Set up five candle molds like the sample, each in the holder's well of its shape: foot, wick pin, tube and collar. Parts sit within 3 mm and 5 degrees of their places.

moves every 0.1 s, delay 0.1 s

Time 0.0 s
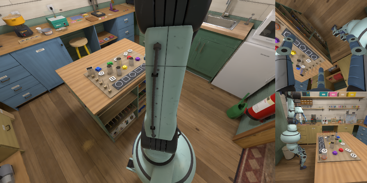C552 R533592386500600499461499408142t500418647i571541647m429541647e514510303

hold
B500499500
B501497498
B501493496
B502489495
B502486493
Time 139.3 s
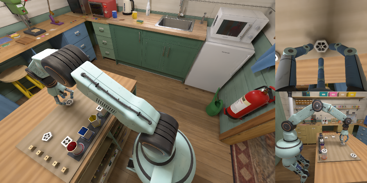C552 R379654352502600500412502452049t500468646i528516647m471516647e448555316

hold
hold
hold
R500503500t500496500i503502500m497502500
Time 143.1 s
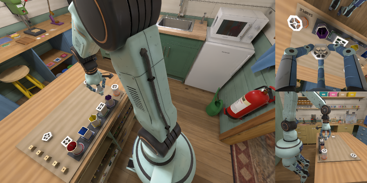C552 R446627351500600499455499411043t500470646i525515646m475514646e494513300

R511516500500498499500
R503510500500499499500
hold
hold
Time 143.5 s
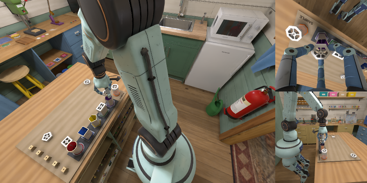C552 R453634351500600499460500408043t500470646i525515646m475514646e495513301

R500500500
R500501500
R500503499501500499500
R500504499
R499505499501500499500
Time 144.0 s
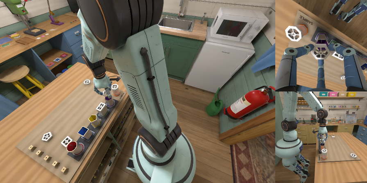C552 R453634350502600500460501408043t500470646i525515646m475514646e494513301

R499506499i490493496
R500506500
R501505500
R501505500
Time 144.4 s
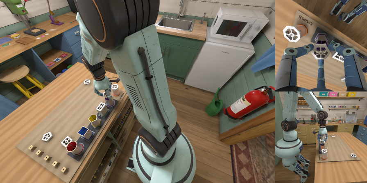C552 R453636350502600501460502408043t500469646i526514646m475514646e493514302

R500505499
R500506499
R500506499
R501505499i489494496m510494496
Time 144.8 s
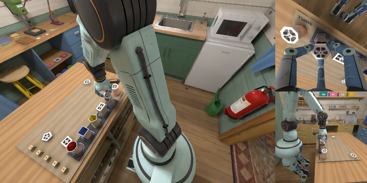C552 R453639350502600501460502408043t500469646i526514646m475514646e492515303

R501505499
R501505499
R500506500
R500506500
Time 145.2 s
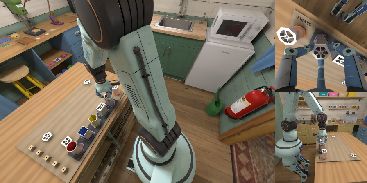C552 R453641349502600501460502408043t500469646i526514646m475514646e491515304

R499506500
R500504500
hold
R500500500
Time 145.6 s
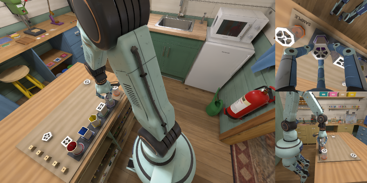C552 R453643350502600501460502408043t500469646i526514646m475514646e490516305

hold
hold
Rt500509497i489495496m509494497
hold
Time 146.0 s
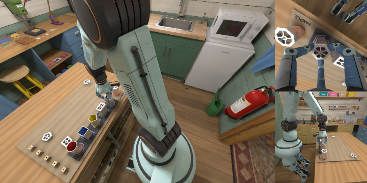C552 R453643349502600501460502408043t500469646i526514646m475514646e490516305

hold
Rt500505498i493496498m506496498
R500499500t500501500i499499500m501499500
Rt500498500i502500500m499501500
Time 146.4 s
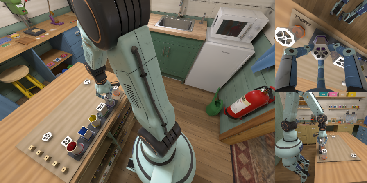C552 R453643350502600501460502408043t500469646i525515646m474514646e490516305

R500498501t500496500i504502500m497502500
R500492501t500492500i508504500m493504500
R499485500t500491500i509505500m492505500
R497478502t500495500i506504500
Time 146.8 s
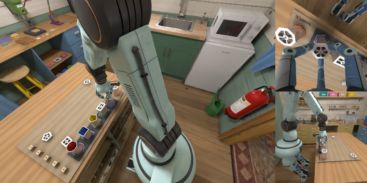C552 R453641350502600501460502408055t500463646i531517647m469517647e492515303

R493473506500501500500t500498500
R483475516500503500500
R473481525500505500500
R467489531499505500500
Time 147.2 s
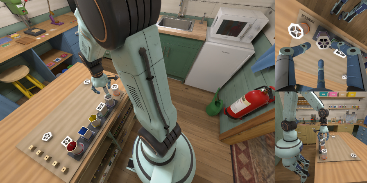C552 R448630355502600501457502410065t500459646i535520647m465520647e491515304

R463495533499505500500
R462501534500506501500
R463505533501506501500
R463507534501506501500
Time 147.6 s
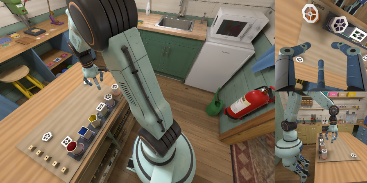C552 R434628367502600500451501413065t500459646i535520647m465520647e484521312

R463510534500505501500
R464513533500505501500
R465515532500506501500
R465518532501506501500
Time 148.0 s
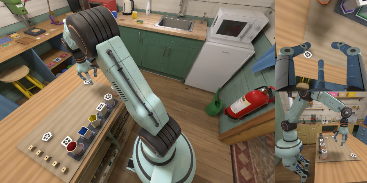C552 R416633383502600499443501418065t500459646i535520647m465520647e469539327

R466521530501505501500
R468524528500505501500
R470528527500506501500
R475533523501505501500
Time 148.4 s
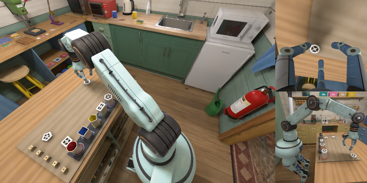C552 R404641395502600499437500423065t500459646i535520647m465520647e461554336

R481533518501504501500
R488527511501503501500
R495518504
R498509501
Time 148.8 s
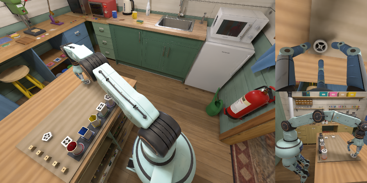C552 R395655402501600499432500427065t500459646i535520647m465520647e455577342

hold
hold
hold
R501508501500501500500t500505500i495497500m505498500
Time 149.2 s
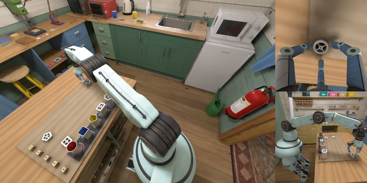C552 R395657403501600500432500427065t500459646i535520647m465520647e455578342

R501515501
R501515501t500505500m505498500
R500511500t500505500i495497500m504497500
R500506500t500505500i495497500m504497500
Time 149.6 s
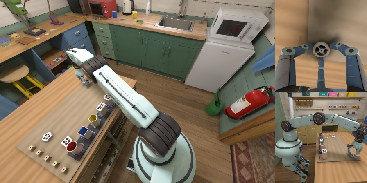C552 R395662403501600500431500428055t500465646i531517647m469518647e454580343

Rt500505500i495497500m504497500
Rt500505500i495497500m504498500
Rt500501500i497499499m502499499
Rt500504498i493496497m507496497
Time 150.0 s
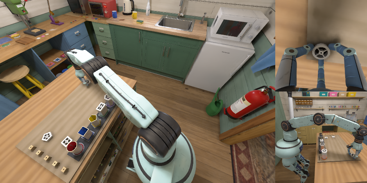C552 R395663403501600500431500428047t500469647i527516647m472516647e454581343

Rt500508497i489493495m511494496
Rt500509497i488493495m512494496
R500499500
R500492500i489494496
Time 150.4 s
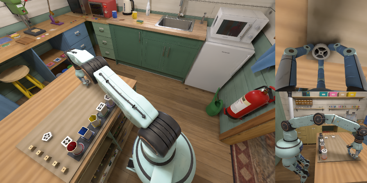C552 R395663403501600500431500428045t500469646i526515646m473515646e454581343

R500484499
R502477491
R504473481
R507472468
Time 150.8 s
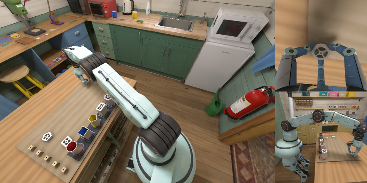C552 R396656400501600500431500428045t500469646i526515646m473515646e455575342

R509474458
R510478453
R510481452
R510484451499501500500
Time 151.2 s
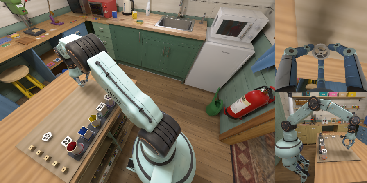C552 R399645382500600500431501428045t500469646i526515646m473515646e459552331

R510486452
R511486450
R511487450
R510489450
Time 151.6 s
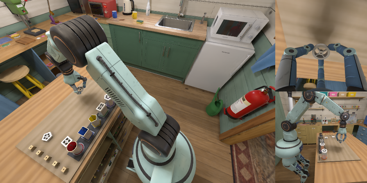C552 R404639361500600500430500428045t500469646i526515646m473515646e465536318

R510490451
R510490450
R510491450
R510491449
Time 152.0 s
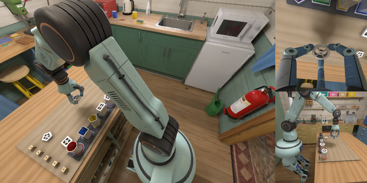C552 R409634336500600500430500428045t500469646i526515646m473515646e474523303

R511492449
R511493449
R510494448
R510495450
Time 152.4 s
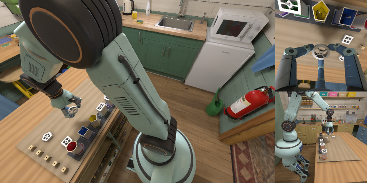C552 R414631314500600501430501428045t500469646i526515646m473515646e481517293

R510496449
R510497449
R510499450
R510502452
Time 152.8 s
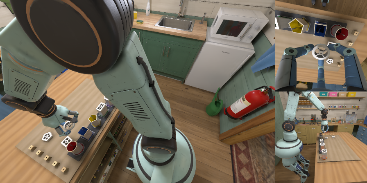C552 R418630292500600501431501428045t500469646i526515646m473515646e487514287

R508505457i490493496m511494496
R506509470
R503510483
R501507493
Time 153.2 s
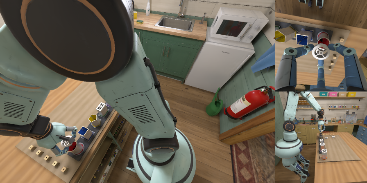C552 R421632279500600501431501428045t500469646i527514646m473515646e488513284

hold
hold
hold
R500501500
R501503500500499499500
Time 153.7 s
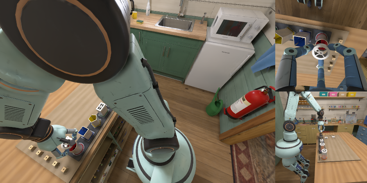C552 R421633278500600500431500428045t500469646i527514646m473515646e486514283

R501505500
R500505500500500499500
R500506500
R500506499
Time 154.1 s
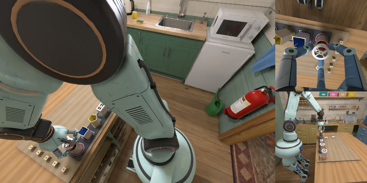C552 R422635278502600500431501428045t500469646i527514646m473515646e485514283

R500506500
R500505500
R499505500t500509497m510494497
R499505499
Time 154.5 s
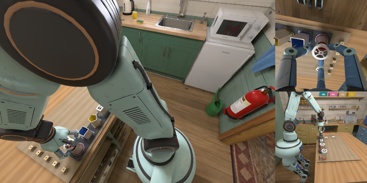C552 R422638278502600500431501428045t500469646i527514646m473515646e483515283

R499506499
R499506499
R499505499
R499505500
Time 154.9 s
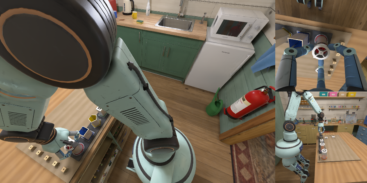C552 R421640277502600500431502428045t500469646i527514646m473515646e481516283

R500506500
R500506500
R500505500
R501503500
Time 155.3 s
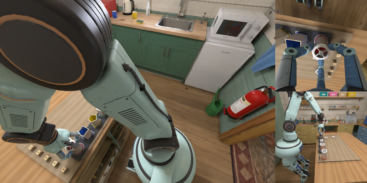C552 R421643277502600500431501428045t500469646i527514646m473515646e479517283

R501502500
hold
R500501500
Rt500507498i491495497m509495497
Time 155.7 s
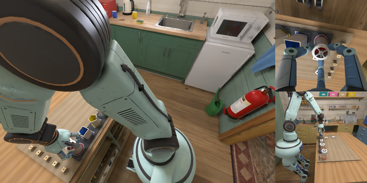C552 R421643277502600500431501428047t500468646i527515646m473515646e479517283

Rt500503499i496498499m504498499
R500500500t500499500i501500500m499500500
Rt500497500i502501500m497501500
R500499500t500496500i504502500m496502500
R500493500t500493500i506504500m494504500
R499486500t500495500
R493479503501498500500m497502500
R485476506501496500500
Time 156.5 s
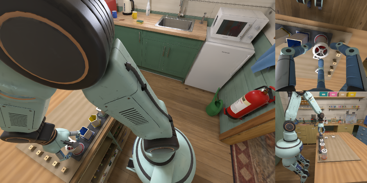C552 R421640277502600500431501428060t500462646i533518647m467519646e481516283

R475485511500494500500
R467499514500493500500
R465516515500492500500
R469531513500491500500
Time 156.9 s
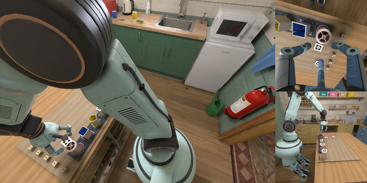C552 R409635282502600501438502421062t500461646i534519647m466519646e474520284

R478541509500491501500
R488543505500493501500
R495536502500496501500
R499525501
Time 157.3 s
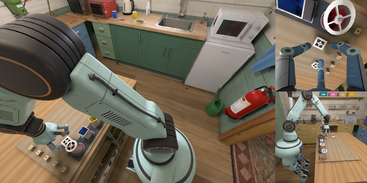C552 R401650286502600500447502415062t500461646i534519647m466519646e463527285

R501513500
hold
R500500500
hold
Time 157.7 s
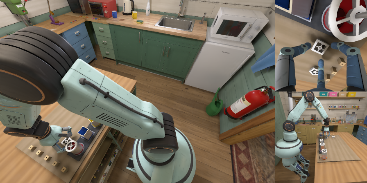C552 R401657286502600500448501414062t500461646i534519647m466519646e459530286

R500500500
R500506500500500501500
R500513500
R500515500
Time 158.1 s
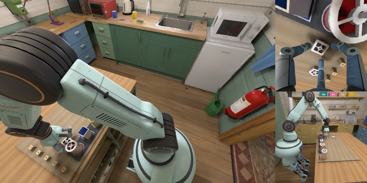C552 R401659286501600501448501414062t500461646i534519647m466519646e459531286

R500512500
R500506500
hold
hold
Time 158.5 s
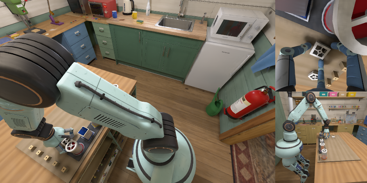C552 R401663286501600501448501414062t500461646i534519647m466519646e456533286

hold
R500501500t500509500i492495500m508496500
R500501501499499500500t500511500i490494500m510494500
Rt500505500i496498500m504498500
R500500500500500500500t500502499i496498498m504498498
Rt500504498i491495497m508496497
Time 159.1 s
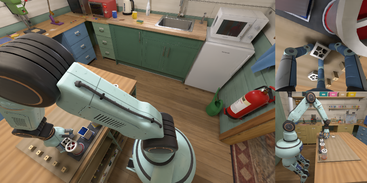C552 R401663286501600500449500414049t500468647i529516647m471516647e456533286

R500499500t500507498i489494496m511494496
R500493500m510495497
R501484500
R501471500
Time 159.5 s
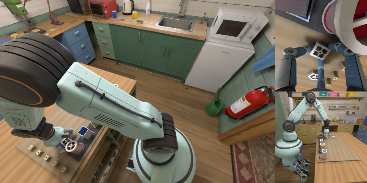C552 R401662286501600500449500414047t500469646i528515646m472515646e457533286

R501461500
R504454502500499500500
R510455504500498500500
R521459507500496500500
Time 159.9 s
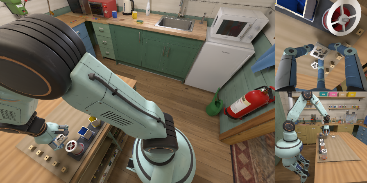C552 R402643286500600500450500414047t500469646i528515646m472515646e470522286

R532465511500495499500
R540472515500495499500
R543482516500495500500
R539495514500496499500
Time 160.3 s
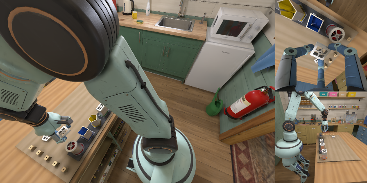C552 R417630292500600500456500410047t500469646i528515646m472515646e488513287

R532505512500497499500
R520512507500498499500
R510514504
R503510501
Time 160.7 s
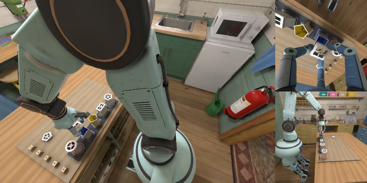C552 R429632296500600499459500409047t500469646i528515646m472515646e492512287

hold
hold
hold
R500502500501499500500
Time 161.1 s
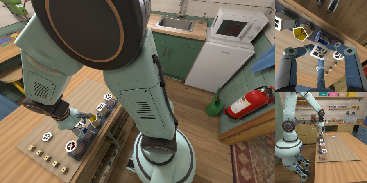C552 R429634296501600500459500409047t500469646i528515646m472515646e492512287

R500504500
R501505500501499500500
R501506500
R500506500
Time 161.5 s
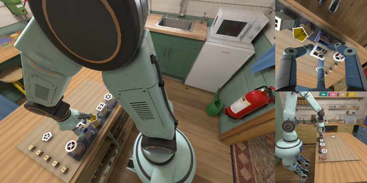C552 R429635296501600501461501408047t500469646i528515646m472515646e491512287

R500506500
R500505499
R499505499
R499505498
